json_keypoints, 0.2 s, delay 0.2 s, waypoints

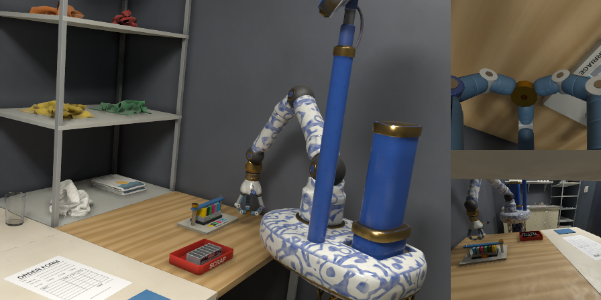R 509 -87 55, 0 0 -100, 91 42 0, 21, tips 0 -20 132, 15 9 131, -15 9 131. Base. Camera -920 1199 687, 77 -61 -19, -60 -79 10
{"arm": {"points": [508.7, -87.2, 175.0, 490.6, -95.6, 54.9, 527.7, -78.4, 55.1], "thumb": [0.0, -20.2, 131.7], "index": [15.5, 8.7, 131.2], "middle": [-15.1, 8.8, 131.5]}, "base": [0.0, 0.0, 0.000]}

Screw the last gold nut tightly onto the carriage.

{"arm": {"points": [543.1, -75.4, 225.0, 535.6, -85.8, 105.0, 550.8, -64.6, 105.0], "thumb": [0.0, -16.0, 129.5], "index": [10.3, 5.7, 128.0], "middle": [-9.6, 5.8, 128.7]}, "base": [0.5, -0.1, 0.000]}
